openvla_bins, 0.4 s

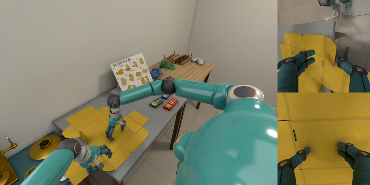R -130 242 841, -2 84 54, -63 41 -66, 72, tips 0 -45 145, 12 44 146, -12 46 146. L -165 318 655, 29 54 79, -57 76 -31, 47, tips 0 33 145, 12 -31 146, -12 -31 146. Base. Camera 679, 2 -84 -54

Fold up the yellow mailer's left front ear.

128 128 128 128 128 128 152 128 128 128 128 128 128 128 128 128 155 98 148 113 121 138 92 128 127 127 128 128 128 128 128 128 128 128 128
